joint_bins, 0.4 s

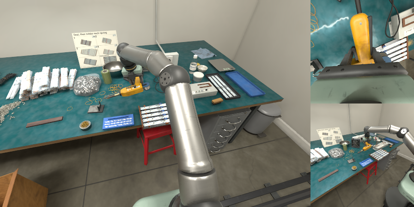R joints 5 52 40 56 -43 83 45, 702 105 148, 8 -20 -98, -27 -95 18, 57. Torso joints 375. Base. Camera 13 134 641, 70 -14 -70, -20 -98 0

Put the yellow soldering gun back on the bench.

126 151 137 130 156 99 151 109 128 128 128 128
